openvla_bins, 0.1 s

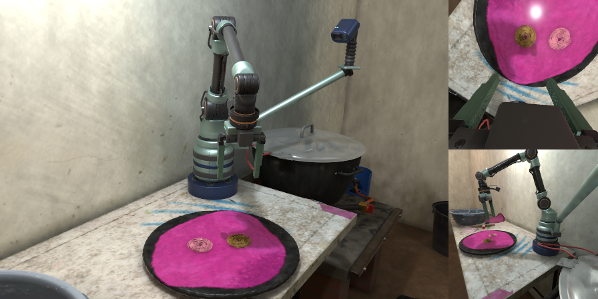R 35 60 970, -6 87 49, -98 4 -20, 80. Camera 558, 2 -95 -31

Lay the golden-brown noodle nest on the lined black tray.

done
